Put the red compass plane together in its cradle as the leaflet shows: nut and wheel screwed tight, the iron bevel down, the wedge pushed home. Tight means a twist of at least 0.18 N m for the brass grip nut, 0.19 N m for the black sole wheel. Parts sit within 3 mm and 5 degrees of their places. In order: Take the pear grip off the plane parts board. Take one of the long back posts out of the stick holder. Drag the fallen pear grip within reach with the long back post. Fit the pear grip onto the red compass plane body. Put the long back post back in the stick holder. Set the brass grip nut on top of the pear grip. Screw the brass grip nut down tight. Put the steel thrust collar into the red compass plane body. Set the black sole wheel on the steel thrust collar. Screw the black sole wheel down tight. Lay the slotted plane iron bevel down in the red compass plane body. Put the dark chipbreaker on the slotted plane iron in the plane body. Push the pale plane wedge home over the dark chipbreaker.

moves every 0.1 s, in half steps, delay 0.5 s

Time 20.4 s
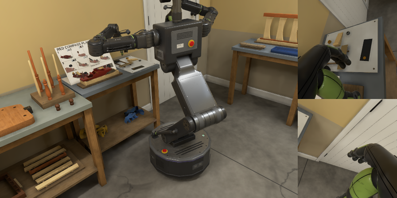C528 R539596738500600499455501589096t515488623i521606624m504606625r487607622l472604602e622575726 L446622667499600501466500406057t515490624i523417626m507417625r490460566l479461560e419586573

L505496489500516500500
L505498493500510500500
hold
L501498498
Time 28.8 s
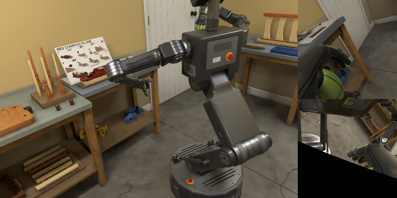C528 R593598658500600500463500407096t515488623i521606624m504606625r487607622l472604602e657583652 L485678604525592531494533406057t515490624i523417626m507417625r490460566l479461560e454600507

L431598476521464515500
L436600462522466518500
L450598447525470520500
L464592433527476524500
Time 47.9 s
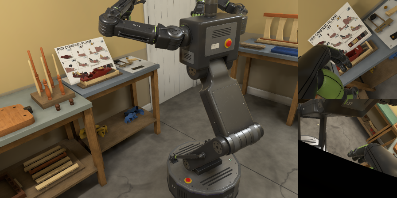C528 R585581661499600500466500406096t515488623i521606624m504606625r487607622l472604602e650566656 L458573614499600500565501424040t515481624i523425625m507426625r490460566l479461560e448548528

B553539538
B554540539
B554540538
B553539537
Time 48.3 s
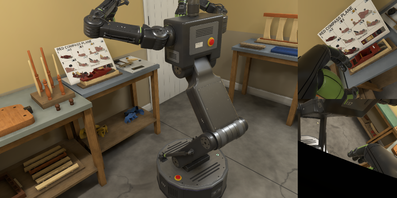C528 R554581671500600500474499403096t515488623i521606624m504606625r487607622l472604602e622566671 L432573614500600500571500430040t515481624i523425625m507426625r490460566l479461560e432548526

B549536535
B545533532
B540529528
B534524523
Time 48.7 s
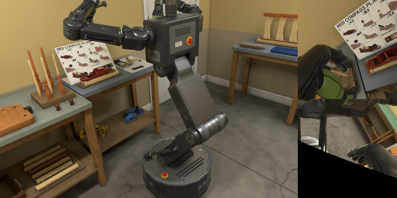C528 R513581680500600499486499401096t515488623i521606624m504606625r487607622l472604602e582566687 L398573609500600500579500439040t515481624i523425625m507426625r490460566l479461560e409548522

B527519519
B519513514
B511508508
hold
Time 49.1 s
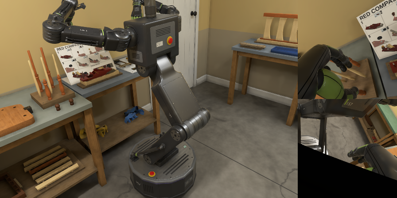C528 R476581683500600500496500400096t515488623i521606624m504606625r487607622l472604602e543566698 L369574601500600500585500447040t515481624i523425625m507426625r490460566l479461560e389548515

hold
hold
hold
hold
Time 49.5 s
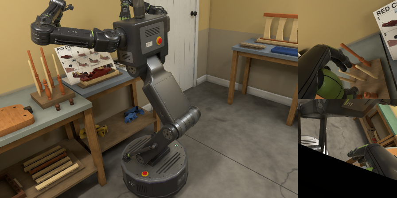C528 R457581684500600500501500400096t515488623i521606624m504606625r487607622l472604602e521566703 L355574595500600500588500452040t515481624i523425625m507426625r490460566l479461560e377548510

hold
hold
hold
hold
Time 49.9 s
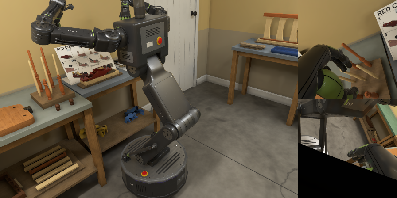C528 R458581684500600500501500400096t515488623i521606624m504606625r487607622l472604602e519566703 L356573595500600500588500452040t515481624i523425625m507426625r490460566l479461560e377548510

hold
L490502503
L476506510
L464510516
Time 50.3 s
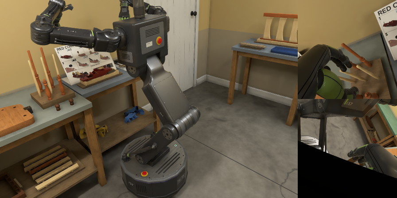C528 R457581684500600500501500400096t515488623i521606624m504606625r487607622l472604602e518566703 L355574596500600500588500452040t515481624i523425625m507426625r490460566l479461560e376548510

L453512518
L442516523
L433518526
L427520529
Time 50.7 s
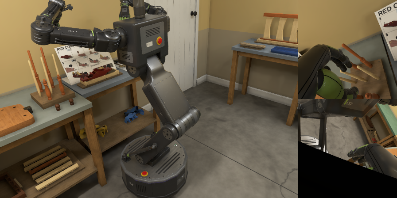C528 R457581684500600500501500400096t515488623i521606624m504606625r487607622l472604602e519566703 L353574596500600500588500452040t515481624i523425625m507426625r490460566l479461560e376548511

L427520529e488498541
L429520530502502501500
L430518529
L439518523
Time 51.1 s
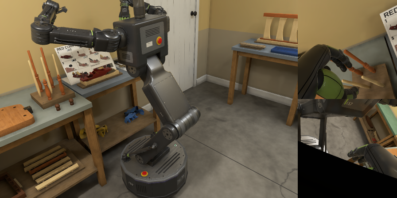C528 R457581684500600500501500400096t515488623i521606624m504606625r487607622l472604602e518566703 L342577601501600500588499452040t515481624i523425625m507426625r490460566l479461560e374549515

L452512520
L462508515
L475506511
L484502506
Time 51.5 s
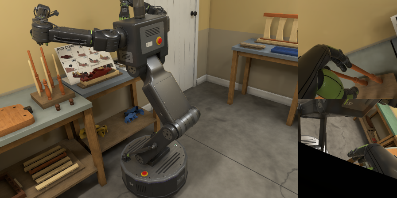C528 R457581684500600500501500400096t515488623i521606624m504606625r487607622l472604602e519566703 L323583608501600500587499451040t515481624i523425625m507426625r490460566l479461560e371550526

L490500503
hold
hold
hold
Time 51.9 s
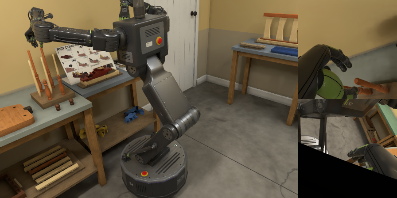C528 R457581684500600500501500400096t515488623i521606624m504606625r487607622l472604602e519566703 L315585612501600500587499451040t515481624i523425625m507426625r490460566l479461560e370551532

hold
hold
hold
L508496499t500497500m500501500
L517496497t501490499i500503500m500504499r500500498l500500498
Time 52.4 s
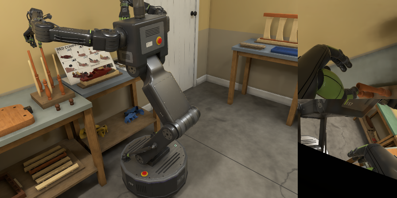C528 R457581684500600500501500400096t515488623i521606624m504606625r487607622l472604602e519566703 L313586613500600500587500451040t515481624i523425625m507426625r490460566l479461560e369552534

L523494495t500497500i500501500m500502500r499500500l500500499
L526494494t501490499i500505500m500505499r500500498l500500498
L521504498t499500500i500501500m500501500r500500501l500500501e502496494
L513518499t500494499i500503500m500504499r500499499l501500499e501500496
L506524499t499506501i500500501m500498501r500500501l500500501
L502524497r500500501
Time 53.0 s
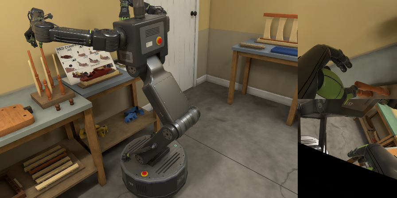C528 R457581684500600500501500400096t515488623i521606624m504606625r487607622l472604602e519566703 L315586612500600500587500451033t515476624i523427625m507428625r490460565l479461559e369552533

L502520497i500499500l500500501
L501514498
L503510500
L503506500
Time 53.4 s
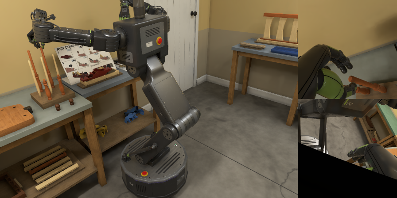C528 R457581684500600500501500400096t515488623i521606624m504606625r487607622l472604602e519566703 L318588612500600500587500451026t515472623i523429625m507431624r490460565l479461559e370551530

hold
hold
hold
L505498496t501496499i500501500m500502499
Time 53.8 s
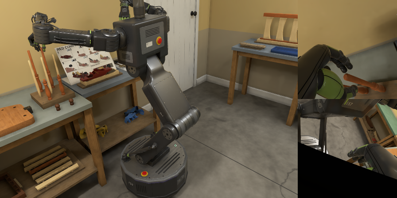C528 R457581684500600500501500400096t515488623i521606624m504606625r487607622l472604602e519566703 L318592612500600500587500451034t515477624i523429625m507429626r490460566l479461559e370553529

L506498495t501489498i500504499m500505498r500500498l500500499
L505496493499500502500t501496500i500501500m500502500r500499500l501500500
L502496497t501490498i500504499m500504499r500500498l500500499
Lt500503501i500502501m500501501r500500501l500500501
Lt500497500i500502500m500502500l500501500
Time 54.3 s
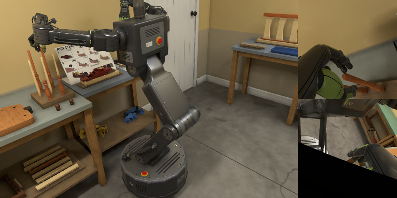C528 R457581684500600500501500400096t515488623i521606624m504606625r487607622l472604602e519566703 L318593612500600500587500451034t515477624i523429625m507429626r490460566l479461559e369554529

Lt499501501i500503501m500504501l500500501
Lt499498500i500504500
Lt499498500i500504500m500504500
Lt500497501i500505500m500505500
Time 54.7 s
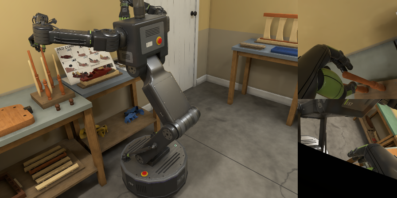C528 R457581684500600500501500400096t515488623i521606624m504606625r487607622l472604602e519566703 L319593611499600500587500451021t516469623i523432625m507433624r490460565l479461559e370554529

Li500505500m500505500
Lt500497500
Lt500495498i500503499m500503499l500500499
Lt500499500i500501500m500501500l501500500
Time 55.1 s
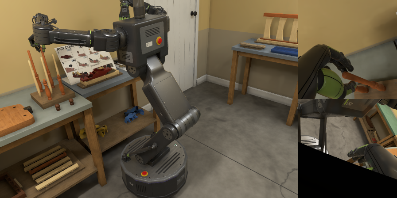C528 R457581684500600500501500400096t515488623i521606624m504606625r487607622l472604602e519566703 L319593611499600500587500451017t515469624i523436625m507436625r490460566l479461560e370554529

Li500501500
Lt500498500m500501500
Lt501493498i499503499m499503499r500500497l500500498
Lt501494498
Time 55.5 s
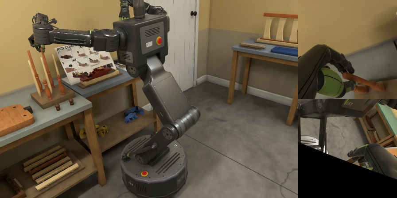C528 R457581684500600500501500400096t515488623i521606624m504606625r487607622l472604602e519566703 L319593611499600500587500451010t515466625i523441625m507441625r490460566l478461560e370554529

Li500503499m500503499r500500497l500500497
Lt500498500i500502500m500501500r500500497l500500498
L503494500r500499498
L503492500t500499500r500499500
L501492498l500500501
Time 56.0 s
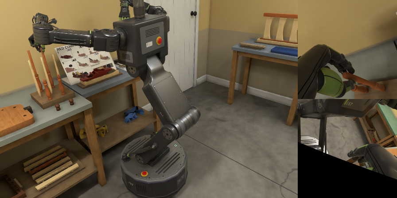C528 R457581684500600500501500400096t515488623i521606624m504606625r487607622l472604602e519566703 L319593611499600500587500451007t515464624i523441625m506443625r490460564l479461558e370554529

L501492498m501500500r500500502
L503492500t500499499i500501499
L503490500l500500501
L503490500r500500501
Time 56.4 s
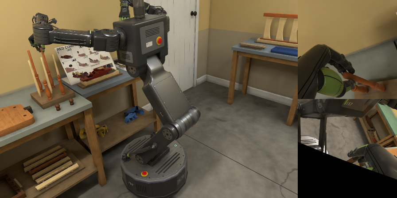C528 R457581684500600500501500400096t515488623i521606624m504606625r487607622l472604602e519566703 L319593611499600500587500451007t515465625i524441626m506443625r490459562l479461556e370554529

L503492500t500499500
L503492500t500498500
L501492498t500497500i500502500m499501500
Lr500500499
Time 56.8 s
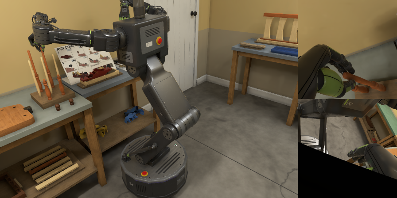C528 R457581684500600500501500400096t515488623i521606624m504606625r487607622l472604602e519566703 L319592611499600500587500451008t515465624i524441625m507443625r490459563l478461557e370553529

L504496498
Lt501498499m500500499
Lt501499499i499501499
Lt501496499i499502499m500501499r500500501
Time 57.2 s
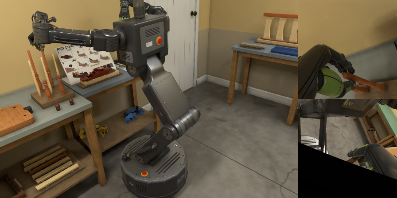C528 R457581684500600500501500400096t515488623i521606624m504606625r487607622l472604602e519566703 L318590611499600500587500451008t515465625i524441625m507443626r490459564l478461558e370553529

Lt501487496i498506498m500506498r499500500l501500499
Lt502479492i498511496m500509496r500500497l501499498
Lt502479492m499509496
Lt503479492i498512496m499509496l501500498
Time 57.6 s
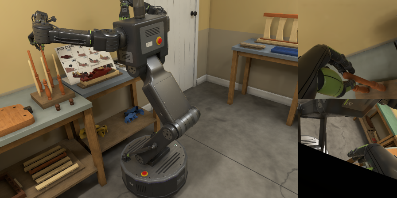C528 R457581684500600500501500400096t515488623i521606624m504606625r487607622l472604602e519566703 L319590611499600500587500451007t515465624i524442626m506443625r490459563l478461558e370553529

Lr500500497l500500498
Lt503480492i497514495l500500498
Lt502479491i497516494r500500497l500500498
Lt502478491i496517493r500499498l500499498
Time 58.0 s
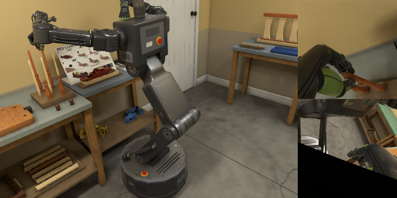C528 R457581684500600500501500400096t515488623i521606624m504606625r487607622l472604602e519566703 L319590611499600500587500451004t515463624i524442625m506445625r490459561l479460556e370553529

Lt503477490i496517493l500499498
L501490498i496518493r499499499l500499498
L501482498t503476489r499499499
L503474500i496519492l500499499
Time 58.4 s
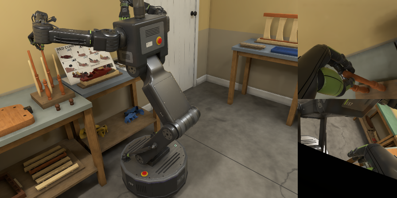C528 R457581684500600500501500400096t515488623i521606624m504606625r487607622l472604602e519566703 L319590611499600500587500451001t515461624i524441626m505449623r490459559l479460554e370553529

L503468500t504476489i495520492m500505498r500499499
L504456501
L509450504t506476488i495521491r500499499
L523458512t505475488i494516493m500509495e505476513
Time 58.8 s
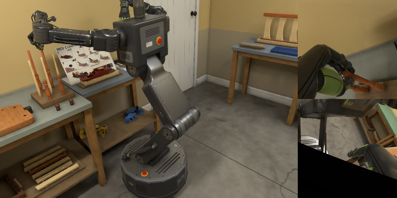C528 R457581684500600500501500400096t515488623i521606624m504606625r487607622l472604602e519566703 L318589611499600500587501451000t515460624i525441626m505450623r490458557l478459552e370553529

L535468520t505479491i493512495m500508496
L541472525t502486494i495503499m500507496
L543478523t502487494m499509495
L535482520t502487494i496507497m500510495
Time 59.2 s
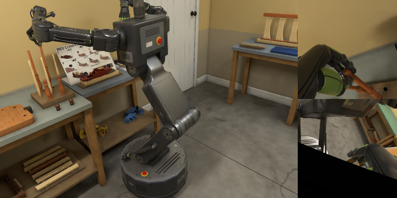C528 R457581684500600500501500400096t515488623i521606624m504606625r487607622l472604602e519566703 L319582612499600500587501451000t513458623i528443626m505450623r490458556l478458551e370550530

L527486514t502486494i496508497
L519488508m500511495
L514492505t502486493i496509496
L509496501t502485493i496511496m499512494
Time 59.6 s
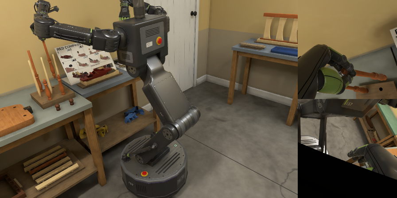C528 R457581684500600500501500400096t515488623i521606624m504606625r487607622l472604602e519566703 L326575616499600500587500451000t515452621i525448624m506447624r490457556l478458551e371546533

Lt502485492m499513493
Lt503484492
Lt503483491
Lt504482490i496510495m501511494
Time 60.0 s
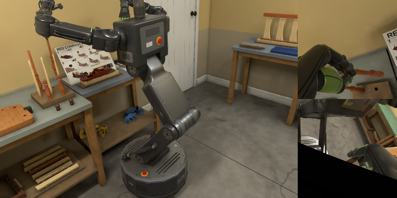C528 R457581684500600500501500400096t515488623i521606624m504606625r487607622l472604602e519566703 L331573619499600500587500451000t515451621i525447625m506446625r490457556l478458551e371544535

Lt504481490 B494499500
Li496510495m502511494 B484497500
L506494495 B473494500
Lm501511494 B463492500
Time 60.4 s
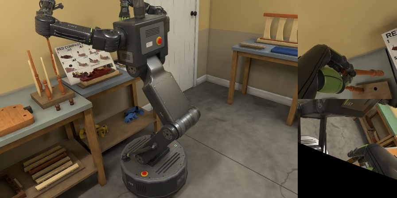C528 R457581684500600500501500400096t515488623i521606624m504606625r487607622l472604602e519566703 L332573620499600500587500451000t514452621i525449624m504449624r490457556l478458551e371544535

Lt502483490 B454491500
B446490500
B441488500
B437487500
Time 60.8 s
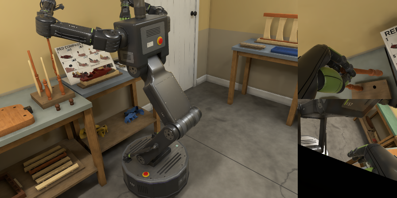C528 R460581682501600499501499400096t515488623i521606624m504606625r487607622l472604602e521566701 L334574618500600499587500451000t516449620i525449624m505449624r490457556l478458551e374544533

B436487500
B437487500
B439488500
B443489500
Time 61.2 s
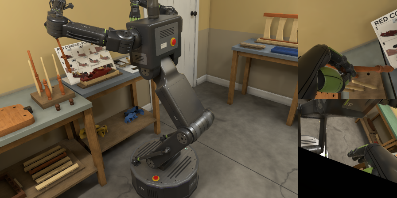C528 R480581671500600500501500400096t515488623i521606624m504606625r487607622l472604602e539566692 L354573606499600500587500451000t516448620i525450624m507447625r490457556l478458551e391544523

B450490500
B458491500
B467493500
B477496500
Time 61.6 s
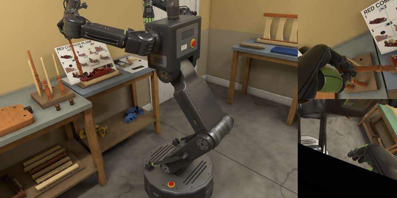C528 R505581657500600500501500400096t515488623i521606624m504606625r487607622l472604602e563566678 L379573592499600500587500451000t516448620i525450624m507447625r490457556l478458551e415544510

B488498500
hold
hold
hold
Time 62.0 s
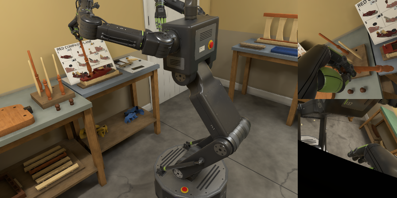C528 R523581646500600500501500400096t515488623i521606624m504606625r487607622l472604602e582566666 L398572581499600500587501451000t516448620i525450624m507447625r490457556l478458551e435544499

hold
hold
hold
hold
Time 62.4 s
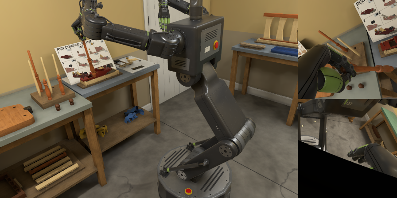C528 R527581643500600500501500400096t515488623i521606624m504606625r487607622l472604602e588566663 L401573579499600500587500451000t516448620i525450624m507447625r490457556l478458551e441544495

hold
hold
hold
hold
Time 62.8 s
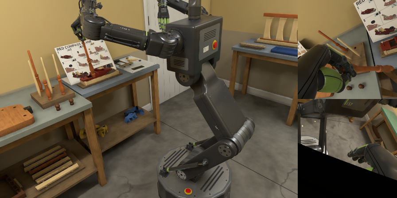C528 R527581644500600500501500400096t515488623i521606624m504606625r487607622l472604602e588566663 L401573579499600500587500451000t516448620i525450624m507447625r490457556l478458551e441544495

Ri501500500r500489501l500498501
Ri502500500m501500500r500458494l502476507
Rm502500500r502436467l506446496
Ri502500500m502500500r503447447l507438468
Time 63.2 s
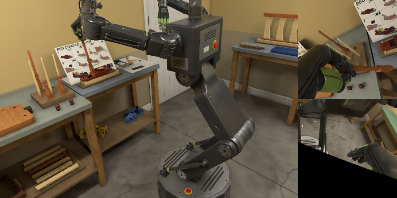C528 R526581644500600499501499400096t515488623i521606624m504606625r487607622l472604602e588566663 L401573580500600500587500451000t516448620i525450624m507447625r490457556l478458551e441544495

Rr502475452l504460454
Rl502487464 Lt502484490
Li496509496
Rt500501500i500499500m500499500r500500498l501500494 Lt501485490m498514493
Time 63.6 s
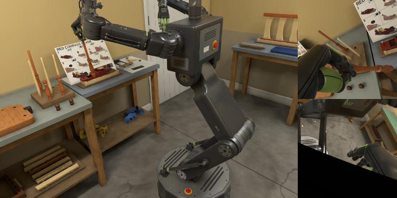C528 R527581644500600500501500400096t515488623i522605624m504606625r487580621l473591608e588566663 L401573579499600500587500451000t516448620i525450624m507447625r490457556l478458551e441544495

R498506503503504500500t500512501i500485501m500488500 L507496497500502500500
R490516510508510499500i500485501 L514494498500504500500
R481534523514518498500t500515501i500487500m500488500 L523490499502508501500t501484491
R472552536520526497500t500513500i500489500m500488500 L529490501499510502500
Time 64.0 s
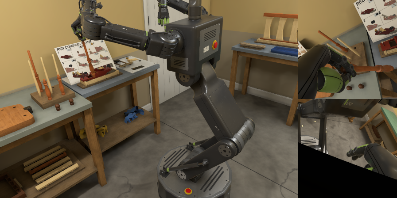C528 R526581644500600500501500400096t515488623i524605624m506606625r490540568l478539564e588566663 L401573579500600500587500451000t516448620i525450624m507447625r490457556l478458551e441544495

R464568550526532494500t500514500i500488500m500488500 L536490501499514502500t502483491i495509496m498514493
R461580565533536494500t500513500i500489500m500488500 L544488504500516500500
R462590574538538495500t500505500i500495500m500494500 L548486502498518499500
R470590577541536495500t500503500i500497500m500495500e487510501 L548486502497518500500
